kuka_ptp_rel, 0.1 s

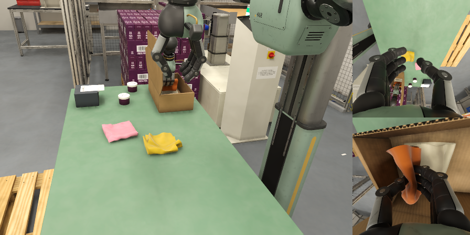R joints 85 76 -121 108 -62 -23 31, 374 -491 70, 1 -21 -98, 0 98 -21, 7, tips 0 -12 144, 23 10 147, 0 12 147, -23 12 147. L joints 135 45 -130 101 -73 34 -39, 529 280 399, -2 -13 -99, 100 -1 -1, 23, tips 0 21 145, 23 -19 147, 0 -19 146, -23 -19 146. Torso joints 893. Base. Camera 681 826 587, -24 -84 -48, -97 25 4

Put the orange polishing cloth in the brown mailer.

R: PTP_REL {A1 -0.12, A2 0.79, A3 0.26, A4 -0.49, A5 1.07, A6 1.79, A7 -1.50}
R: GRIP(4.5)
L: GRIP(22.9)
